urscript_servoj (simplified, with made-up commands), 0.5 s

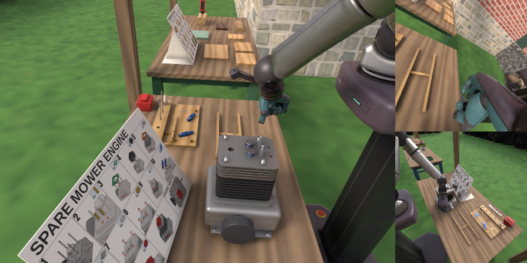R joints -56 58 -48 121 20 44 115, 343 -23 173, -1 0 -100, -47 -88 0, 10, tips 18 29 106, 18 65 107, 7 44 74, -10 40 66, -21 39 59. Torso joints 785. Base. Camera 527 687 628, 4 -81 -59, -100 -6 3
servoj([-0.9792, 1.0139, -0.8436, 2.1146, 0.3475, 0.7654, 2.0011])
rq_move(227)
set_thumb([0.018, 0.029, 0.106])
set_index([0.018, 0.065, 0.107])
set_middle([0.007, 0.044, 0.074])
set_ring([-0.010, 0.040, 0.066])
set_little([-0.021, 0.039, 0.059])
set_torso([0.785])
set_base([0.000, 0.000, 0.0000])

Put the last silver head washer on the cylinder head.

servoj([-0.6136, 1.1757, -0.7749, 1.9556, 0.2587, 0.4243, 1.6846])
rq_move(228)
set_thumb([0.019, 0.029, 0.107])
set_base([0.000, 0.000, -0.0001])
